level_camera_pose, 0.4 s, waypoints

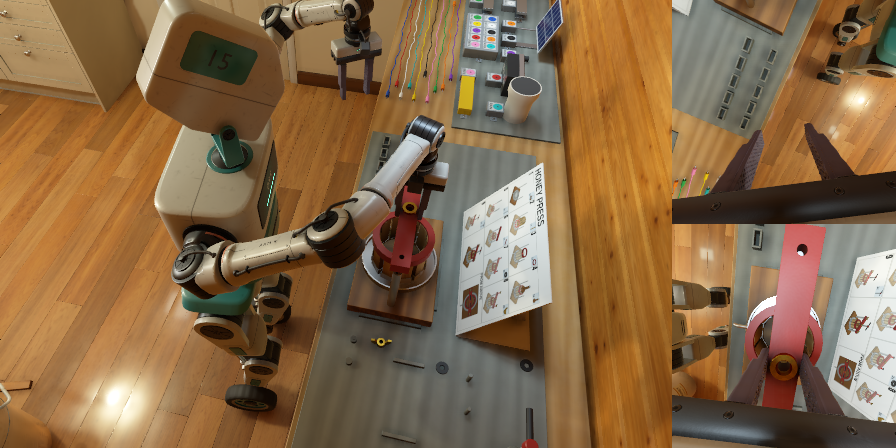R 180 905 691, 0 100 0, 98 0 -22, 44. L 54 859 1095, 0 100 0, -94 0 -35, 62. Base. Camera 1178, 0 81 59, 100 0 0
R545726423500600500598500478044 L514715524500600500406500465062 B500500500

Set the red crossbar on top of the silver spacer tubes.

R545729423500600500598500478034
